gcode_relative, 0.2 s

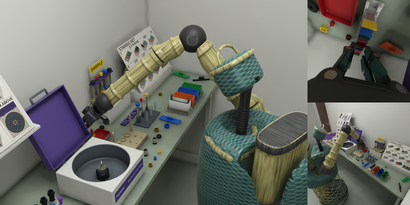R 754 306 906, 57 29 -77, -46 89 0, 25. Base. Camera -598 977 1922, 66 -55 -52, -65 -76 -2

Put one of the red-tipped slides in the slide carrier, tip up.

G91 G1 X0.4 Y0.4 Z37.6 A0.0 B0.0 C0.0 S21.6
